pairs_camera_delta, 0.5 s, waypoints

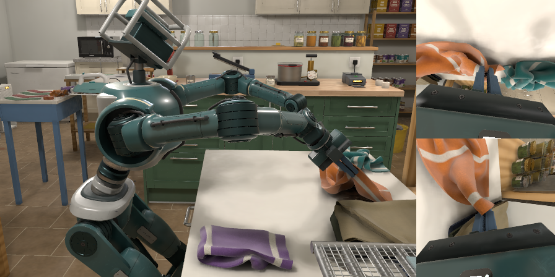R 409 94 1080, 73 64 22, 68 -71 -17, 3. L 416 58 1356, 49 87 2, 42 -25 87, 8. Base. Camera 1312, 0 -96 -28

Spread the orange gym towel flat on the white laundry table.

R: position x=-19 y=-2 z=+7 rotation rx=+0.0 ry=-0.4 rz=+1.5 grip=-1 | L: position x=-20 y=+39 z=+21 rotation rx=+3.1 ry=-1.7 rz=+7.0 | base forward=+0 left=+0 turn_left=+0.0
